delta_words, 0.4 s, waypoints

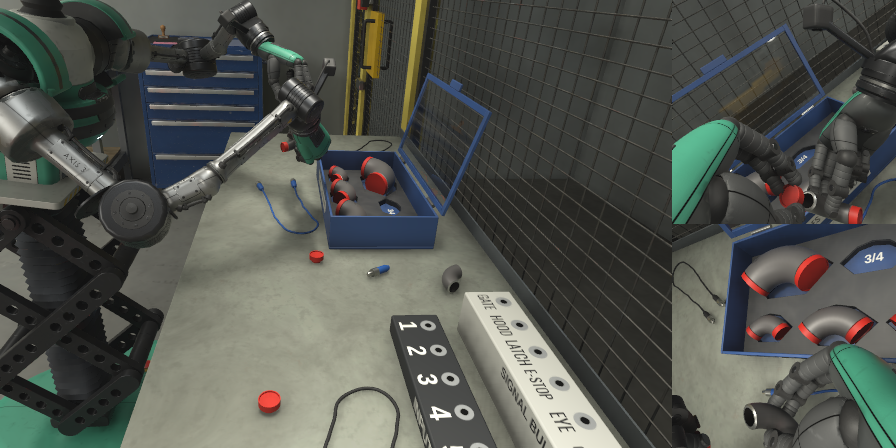R -67 308 1017, -51 34 79, 73 65 19, 13, tips 14 32 124, 23 60 125, 7 60 125, -10 43 56, -22 42 51. L -84 234 1047, 15 94 -29, -95 23 23, 13, tips 15 -32 124, 25 -59 126, 6 -60 125, -10 -42 56, -22 -42 51. Base. Camera 462, 2 45 89, 100 -5 0

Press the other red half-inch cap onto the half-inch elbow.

R near 1 close 13t502527489i498486495m499486493r500500500l501499501 L right 7 down 11 away 3 ccw 2 close 13t502486496i498508497m501506497r500500500l501500500
